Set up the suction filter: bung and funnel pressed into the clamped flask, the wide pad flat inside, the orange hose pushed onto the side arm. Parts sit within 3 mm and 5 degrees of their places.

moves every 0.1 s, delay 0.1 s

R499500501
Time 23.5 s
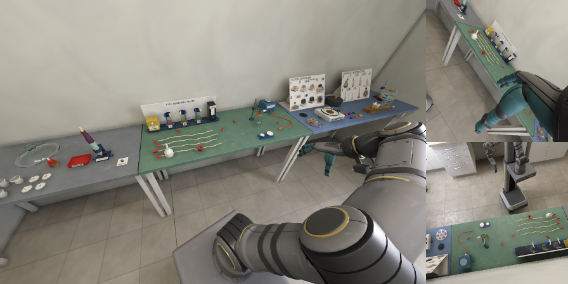C543 R590601328500600500448500585081t513490603i518589604m503590605e546558259

R497501504500501500500t500506501i500494501m500494500
R492502507499502500500t500511501i500489501m500488500
R484504514498504500500t500508501i500494501m500488500
R475507521497505500500t500505500i500496500m500495500
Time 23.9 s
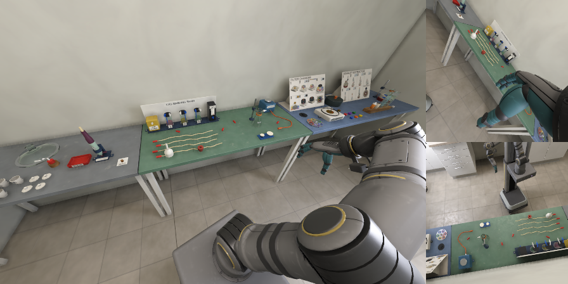C543 R588602330500600499450501587068t513499605i518580606m503579605e544557260

R467511529496507500500t500501500i500499500m500501500
R460514535495509500500t500514501i500491501m500497500
R456516539495511500500t500502500i500499500m500498500
R454517541495512500500t500508500i500496500m500497500
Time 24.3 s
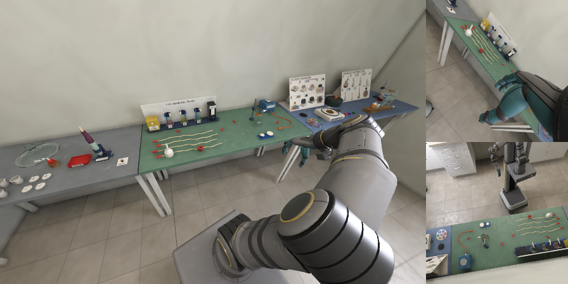C543 R574607342500600493460506591057t513506605i518575606m503577605e536554264

R453517541496511500500t501520497i500487499m500492499
R453517541496511500500t500502500i500500499m500498500
R453518541497511499500t500490499i500505499m500502500
R454519541497511499500
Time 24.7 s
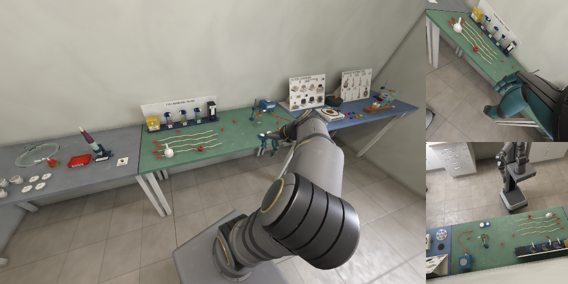C543 R557613357499599487474512596050t513511605i518573605m503574605e531552270

R454519540498510499500t500491500
R454520540499510499500
R454520540499510499500
R455521540500510499500
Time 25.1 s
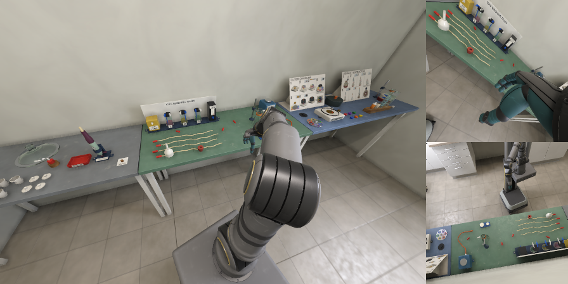C543 R540621371498599485487515598062t513502605i518576605m503576605e525551281

R455521540500510499500
R456522540501510498500
R456522539501510498500
R456523539502510498500
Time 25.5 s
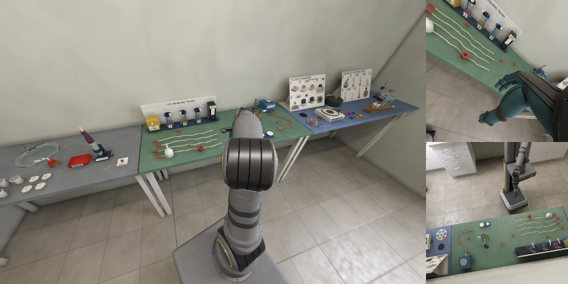C543 R524629386499599485500515599062t513502605i518576605m503576605e516554294

R456524539503510499500
R457525539504510499500
R457525539504510499500
R457525539505509498500
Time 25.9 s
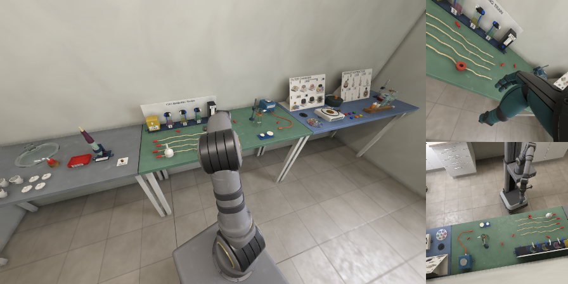C543 R508638400499599488513512598062t513502605i518576605m503576605e504562306

R457526538505509498500
R458527538506509499500
R460528537506509499500
R462531536506509499500
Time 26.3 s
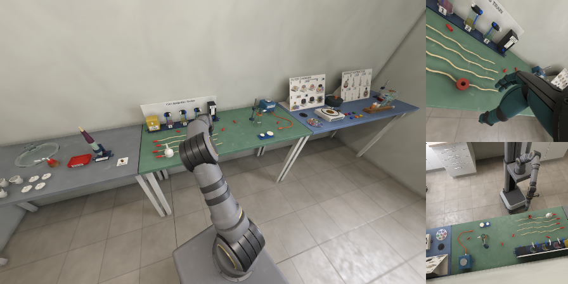C543 R492648414499600494525506597062t513502605i518576605m503576605e491576316

R469534528505507499500
R480537518504504500500e483539514
R492532509503502500500
R498524504
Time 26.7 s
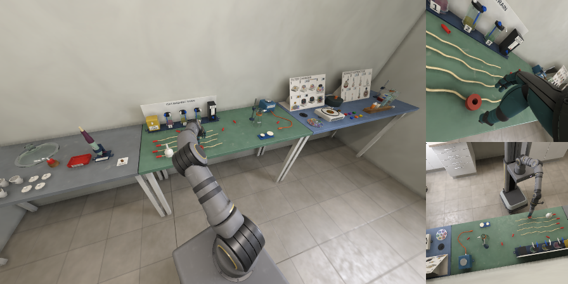C543 R483661422500600499531501595062t513502605i518576605m503576605e484590322

R500514501
hold
hold
hold
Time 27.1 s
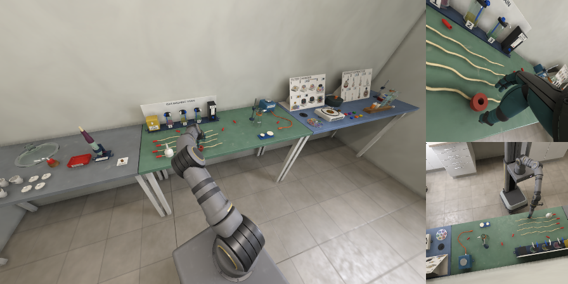C543 R483665422500600500532500595062t513502605i518576605m503576605e483592323

hold
hold
hold
R501499501
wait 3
R499505501t500502500i500499500m500499500
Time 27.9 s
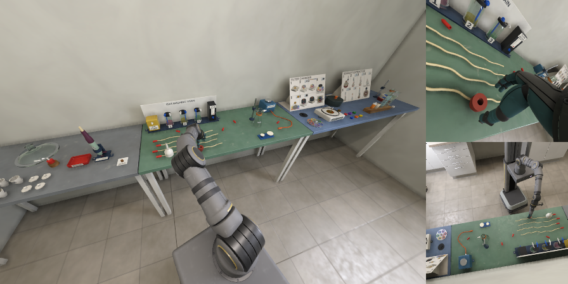C543 R483665422500600500532500595062t513502605i518576605m503576605e484592323

R497512501t500504500i500496500m500498500
R497521501t500501500i500499500m500499500
R498525501
R499524501
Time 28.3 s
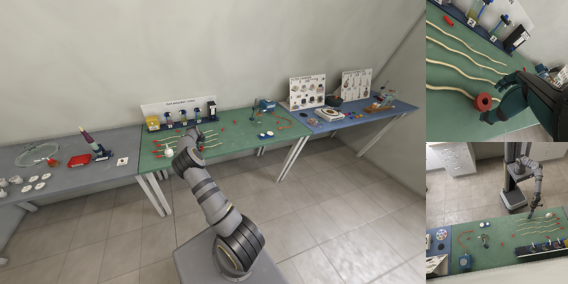C543 R482671423500600500532500595058t513504605i518574605m503575605e483596324

R499519501
R500511500
hold
hold
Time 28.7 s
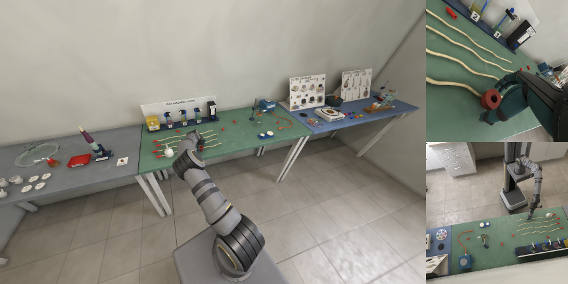C543 R482676423500600500532500595059t513503605i518575605m503575605e483599325

hold
Rt500501500i500496500m500497500
Rt500504500i500494500m500495500
Ri500494500m500495500
Rt500504500i500494500m500495500
Rt500503500i500495500m500495500
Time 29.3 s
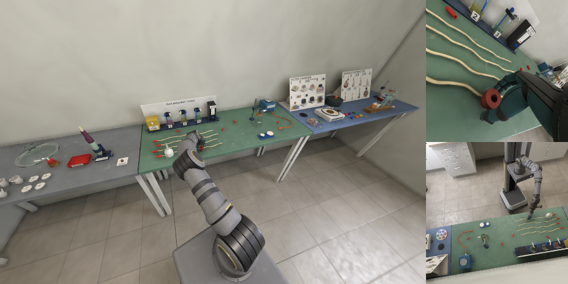C543 R482676423500600500532500595050t513507605i518569605m503570605e483599325

Rt500504500i500495500m500495500
Ri500495500m500495500
Rt500504500i500496500m500495500
Rt500504500i500496500m500495500
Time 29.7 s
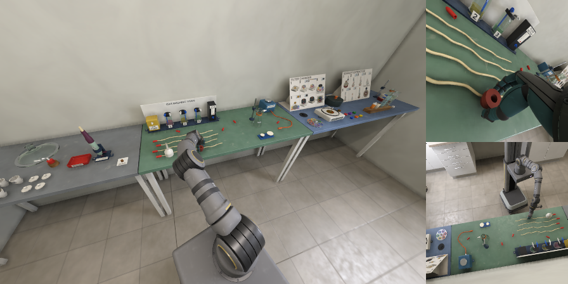C543 R482676423500600500532500595040t513510605i518563605m504564605e483599325

Rt500504500i500496500m500495500
Rt499500500i500501500m500495500
Rt500501500i500501500m500499500
Rt500509499i500495499m500499499
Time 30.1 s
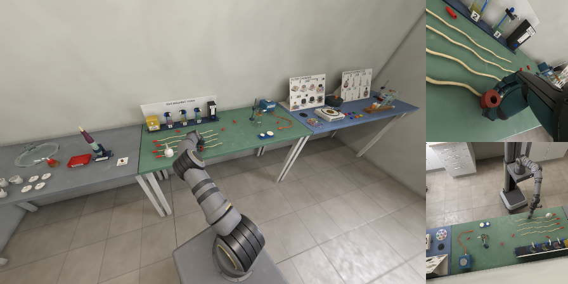C543 R482676423500600500532500595037t513511605i518562605m504559606e483599325

Rt501517497i500490498m500497498
R500499500t501512498i500493499m500497499
R500494500t501513498i499492499m500496499
R501486500t501513498i499491498m500495499
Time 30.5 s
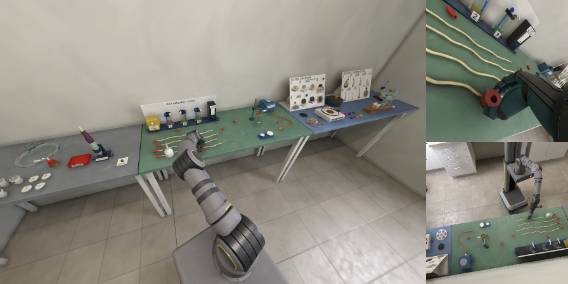C543 R482676423500600500532500595033t513515604i518560605m503560605e483599325

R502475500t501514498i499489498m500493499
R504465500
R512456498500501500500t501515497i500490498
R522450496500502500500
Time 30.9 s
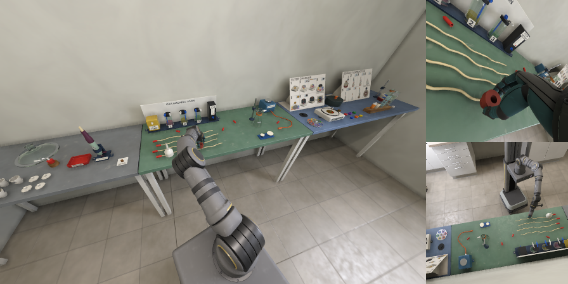C543 R483665423500600500532500595031t513515605i517559605m503558605e484592323

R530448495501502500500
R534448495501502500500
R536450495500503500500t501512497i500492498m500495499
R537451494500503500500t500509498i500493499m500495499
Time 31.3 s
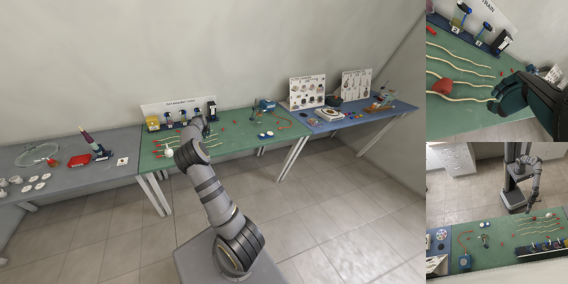C543 R495645421500600501535499594009t514530602i517549603m503552604e489580319

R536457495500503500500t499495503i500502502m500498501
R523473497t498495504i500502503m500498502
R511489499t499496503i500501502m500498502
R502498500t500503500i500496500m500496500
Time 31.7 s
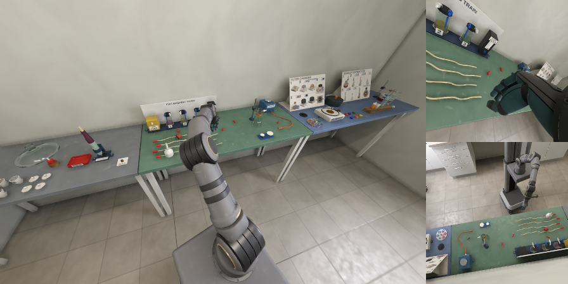C543 R504634420499600501537499593009t513527605i517549606m503549606e494574316

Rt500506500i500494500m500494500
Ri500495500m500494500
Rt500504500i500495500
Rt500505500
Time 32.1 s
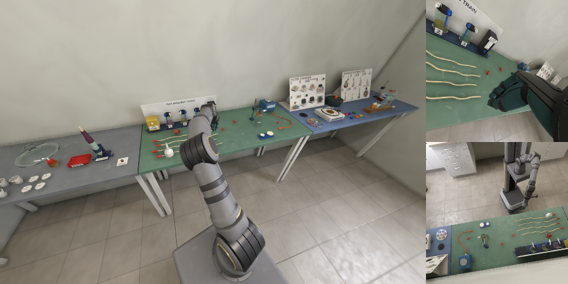C543 R504634419500600501537499593000t513533605i517544606m503542606e494574316

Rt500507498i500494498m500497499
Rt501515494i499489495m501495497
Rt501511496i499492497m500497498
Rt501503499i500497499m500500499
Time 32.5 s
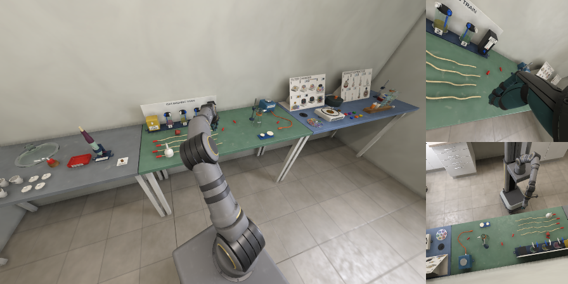C543 R504634419500600501537499593000t512536604i518542605m504540605e494574316

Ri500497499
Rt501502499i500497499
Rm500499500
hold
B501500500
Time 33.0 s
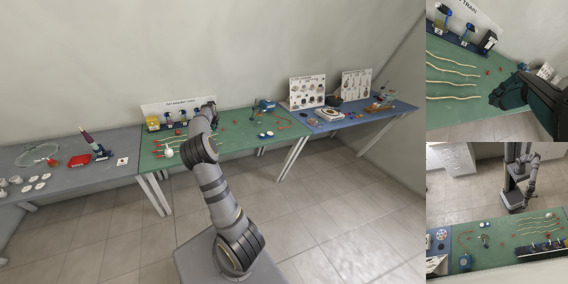C543 R504634419500600501537499593000t512535604i518542606m503541605e494574316

B508498500
B520496500
B533494500
B544492500
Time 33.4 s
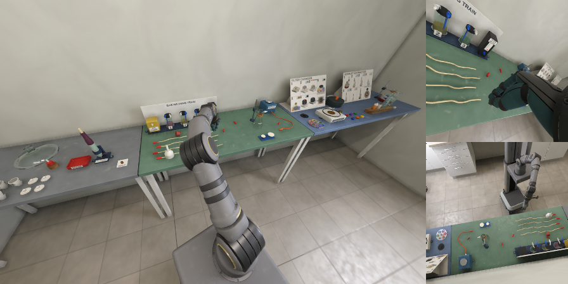C543 R504634420500600501537499593000t512535604i518542606m503541605e493574317

B552490500
B559488500
B562487500
B563488500
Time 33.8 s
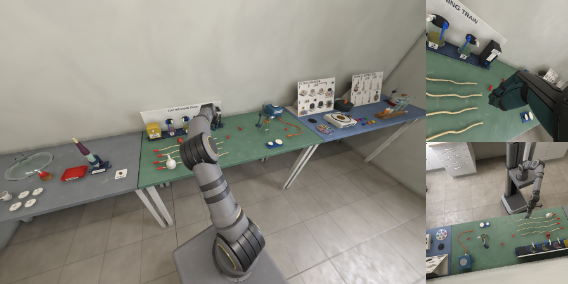C543 R504634420500600501537499593000t512535604i518542606m503541605e494574316

B561488500
B557489500
B550490500
B541492500
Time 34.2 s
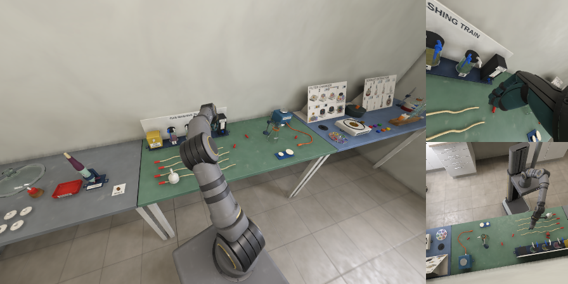C543 R504634419500600501537499593000t512535604i518542606m503541605e494574316

B530495500
B517497500
hold
hold
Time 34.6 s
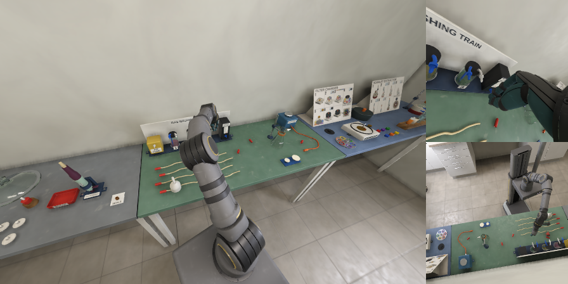C543 R504634419500600501537499593000t512535604i518542606m503541605e494574316

hold
hold
hold
hold
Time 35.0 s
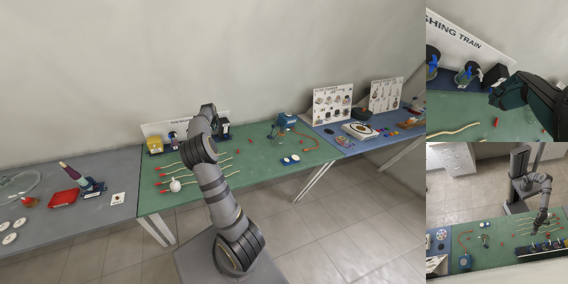C543 R504634419500600501537499593000t512535604i518542606m503541605e494574316

R495502498500497500500
R489505496500494500500t500497500i500504501m500506501
R479510492500489500500t500482501i501519502m499519502
R471514489500485500500t500470500i502528501m499528501
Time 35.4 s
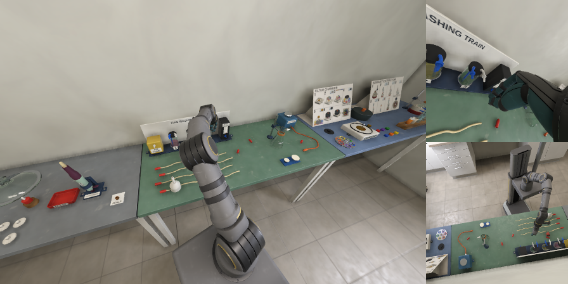C543 R501636418500600501531499595005t512530604i518548607m503548606e494573315

R461519485500480500500t500471500i500526499m500527499
R454522482499476500500t500482500i499518498m501519499
R450525480499474500500t500492499
R449525480499473500500
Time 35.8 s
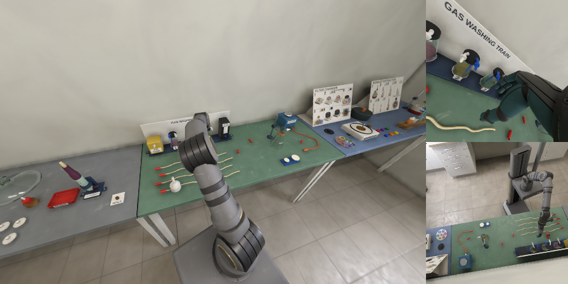C543 R485644412500600501502499600060t512503605i518575606m503575606e494570312

R450526481499474500500
R451525483500477500500
R457525487500484500500
R465523490500490501500
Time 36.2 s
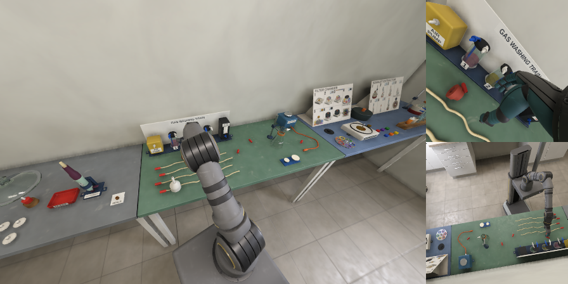C543 R467653405501600500473500596062t512502604i518576606m503577606e494571313

R475518494
R484512497
R492507499
R497502500500500500500
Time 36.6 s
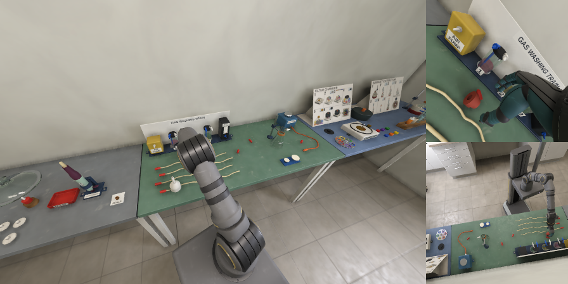C543 R459659404500600500470500595062t512502604i518576606m503577606e492574315

R500500500
hold
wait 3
R498502500501499496500t500501501i500499500m500499500
R495505499503498492500
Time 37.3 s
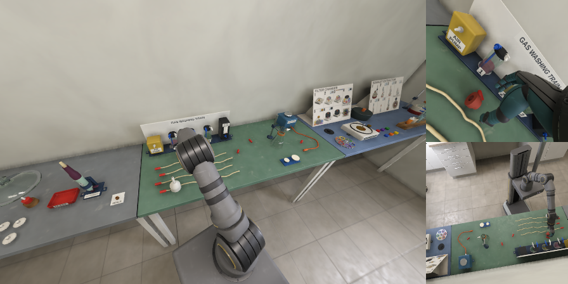C543 R459659404500600500470500595062t512502604i518576606m503577606e491574315

R490509498505497485500
R487511497507496480500
R485514496509495476500
R484515497510495475500
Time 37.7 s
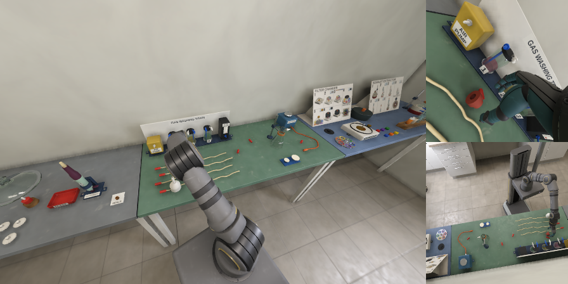C543 R456663403520598507465500594060t512503605i518575606m503576606e478581309

R486518497510495475500
R488521498509495477500
R495523500507496484500
R502524502504498491500
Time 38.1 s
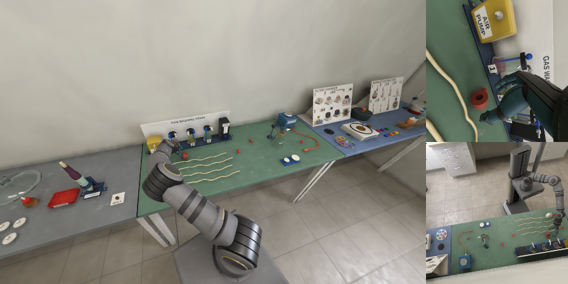C543 R452669402547586520459501591060t512503605i518575606m503576606e466596302

R506521503
R506517503
R504510502
hold
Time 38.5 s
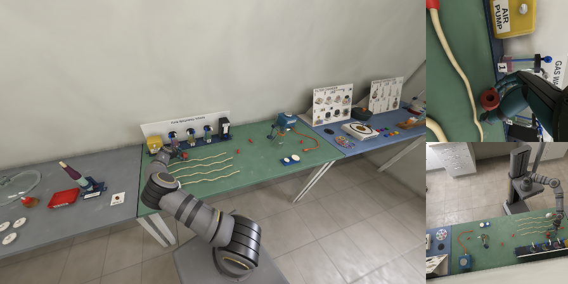C543 R453677403551583523459501591060t512503605i518575606m503576606e464601303

hold
hold
Ri500498500m500497500
R501498500500499500500t500502500i500496500m500495500
R502493500m500495500
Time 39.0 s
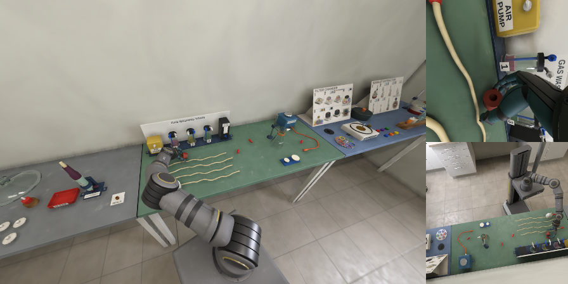C543 R454677403551583523458501591057t512503605i518573606m504573606e464601303

R502487501500500502500i500496500m500495500
R506480502498500507500t500502500i500496500m500495500
R511476503494500513500i500496500m500495500
R518479505490500520500t500502500i500496500m500494500
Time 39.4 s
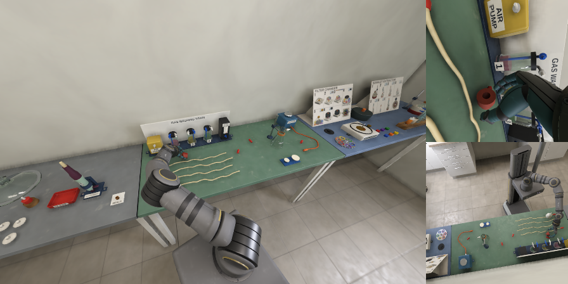C543 R455671404544587521458500591050t512506605i518569606m504567606e468593305

R522485506488500525500i500495500m500494500
R523490507487500528500t500502500i500495500m500494500
R523493507487500529500t500502500i500494500m500494500
R523495507487500529500t500502500i500494500m500494500
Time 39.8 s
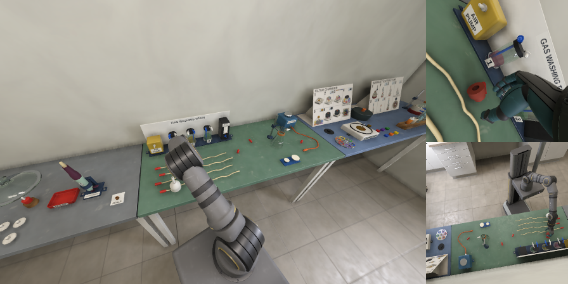C543 R462668405514599506458501591041t512508605i518563606m504560606e490578318

R524498507487500529500t500503500i500494500m500494500
R524502508487500529500t500503500i500494500m500494500
R524505508487500530500t500504500i500494500m500494500
R523508508487500530500t500505500i500494500m500494500
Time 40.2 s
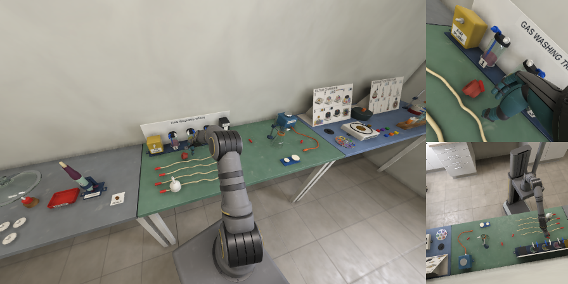C543 R469669407478597489458501591030t512511605i518555606m504552606e519580330

R522510507488500529500t500506499i500493499m500494499e556539517
R518514506490500523500t500507499i500493499m500494499e539537512
R512516504493500516500t500507500i500494500m500494500
R506516502496500509500t500506500i500496500m500495500
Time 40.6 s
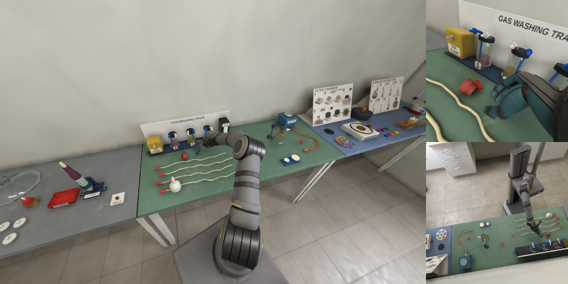C543 R475672409451584478458500591015t513518604i518547605m504545605e535593335

R503514500t500506500i500495500
R501509499t500506500i500496500
Rt500506500
Rt500506500
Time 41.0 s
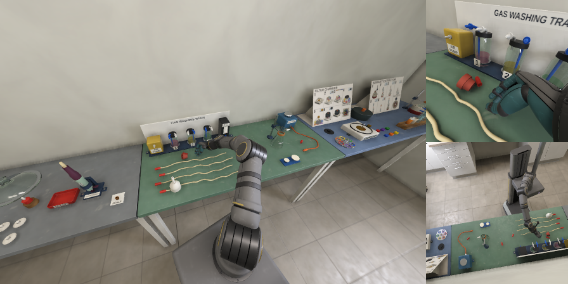C543 R476676409448582476458499591005t513525605i518543606m504542605e537597336

Rt500506500
Rt500506500
Rt500506500
Rt500506500
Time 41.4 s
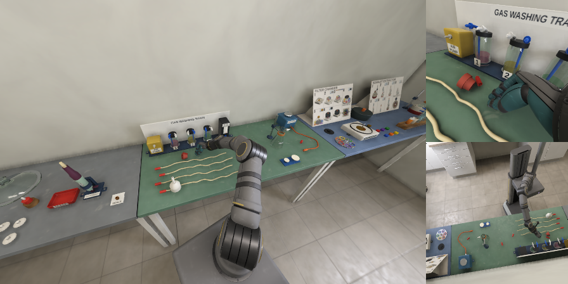C543 R476676409448582476458500591000t513532605i518542606m504542605e537597336

R499500500t500502499i500498499
Rt501508497i499494498m500497499
Rt501509496i499493497
Rt500504499i499497499m500499500
Rt501503499
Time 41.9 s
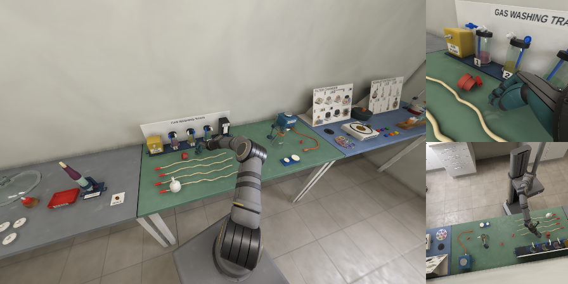C543 R476676409448582476458500591000t512534604i517542605m504541605e537597336

Rm500500499
hold
R500496500t501501500i501500500m500503500
R500490500t500488501i501513502m500514502
R497484499501500496500t500474501i501525502m499529502
R492480498504500490500t500471500i499528500m500529500
R486480497507500484500i499522498
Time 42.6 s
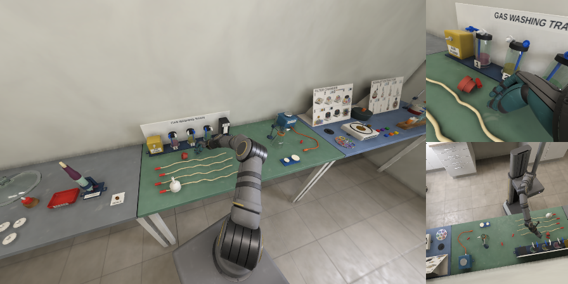C543 R475673409450584477458500591029t512518606i519559608m503561607e534592334

R483485495509500480500m501509499
R482490495510500479500
R482492495510500478500
R481494495510500478500
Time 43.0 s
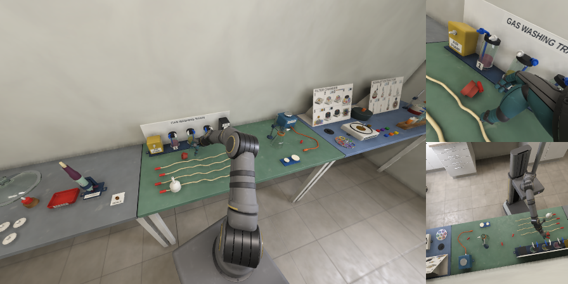C543 R470668407473595487458500591059t512504605i518575605m504575606e520580330

R480494495510500478500
R480496495510500478500
R480497494510500478500
R480499494510500478500
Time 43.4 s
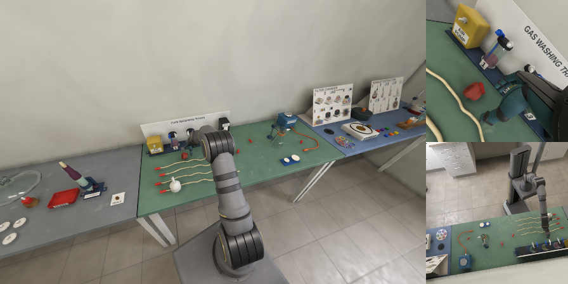C543 R464667406500600500458500591059t512503605i518575605m504575606e498576321

R479500494510500477500
R479501494511500477500
R478502493511500477500
R480506493510500478500
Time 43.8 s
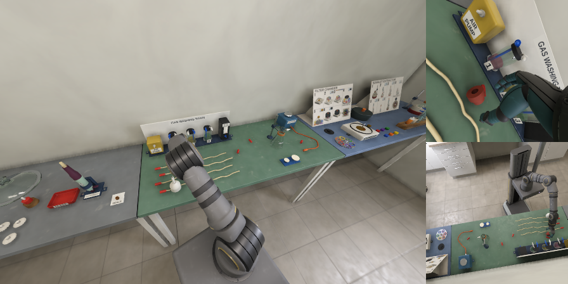C543 R457667404528595513458500591059t512503605i518575605m504575606e476584309

R482512495510500479500
R489518498508500484500
R497522500505500490500
R504521502
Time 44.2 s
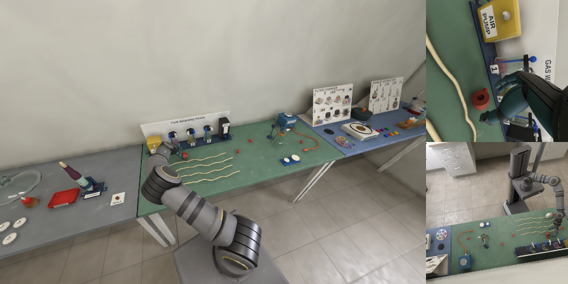C543 R452671403549584523458500591059t512503605i518575605m504575606e465597302

R506519502
R505514502
hold
hold
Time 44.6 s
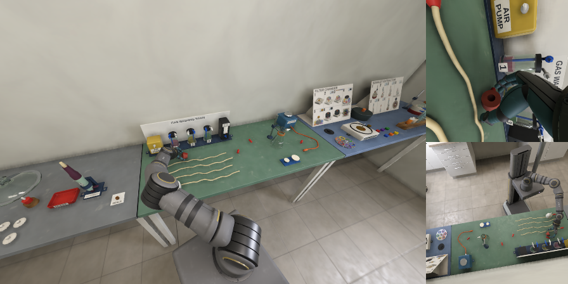C543 R453677403551583524458500591059t512503605i518575605m504575606e464601303

hold
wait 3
R502499501
hold
hold
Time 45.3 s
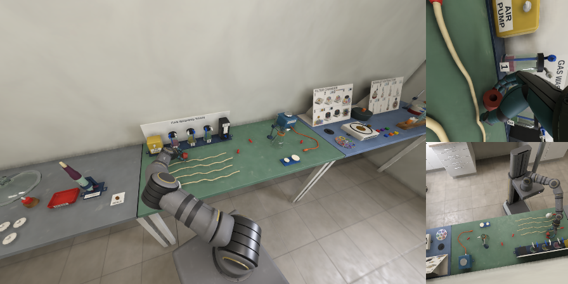C543 R454677404551583524458500591059t512503605i518575605m504575606e464601303

hold
Rt500503500i500498500m500497500
Rt500505500i500496500m500495500
Rt500505500i500495500
Rt500505500i500495500m500495500
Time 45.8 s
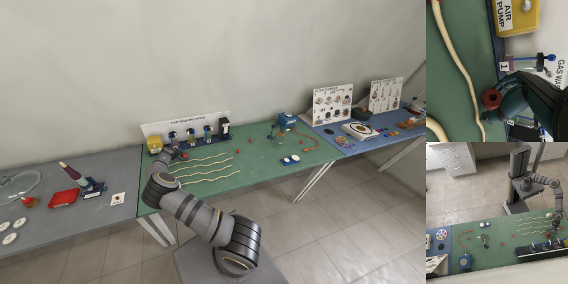C543 R454677404551583524458500591052t513507605i518572605m504571606e464601303

Rt500504500i500495500m500495500
Rt500504500i500495500m500494500
Rt500504500i500495500m500494500
Rt500504500i500495500m500494500
